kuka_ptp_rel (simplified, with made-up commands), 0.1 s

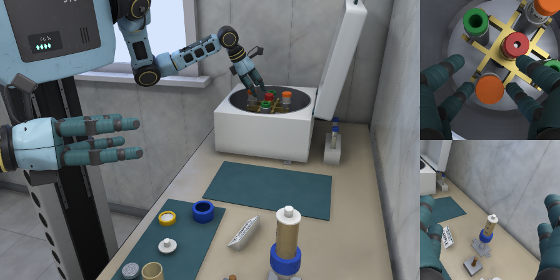R joints 60 71 -77 107 -5 30 149, 518 -131 400, 40 91 -10, 89 -36 29, 112, tips 19 -66 131, 19 66 131, -19 66 131, -19 -66 131. L joints -26 16 63 114 29 -84 98, 220 640 202, 27 38 -88, 82 -57 0, 53, tips 19 34 131, 19 -35 132, -19 -27 134, -19 27 134. Torso joints 836. Base. Camera 903 -361 602, -61 65 -45, 75 66 -5

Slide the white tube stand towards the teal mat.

L: GRIP(45.7)
L: SET_middle({middle_x 0.0, middle_y -2.9, middle_z -0.9})
L: SET_ring({ring_x 0.0, ring_y 3.0, ring_z -0.9})
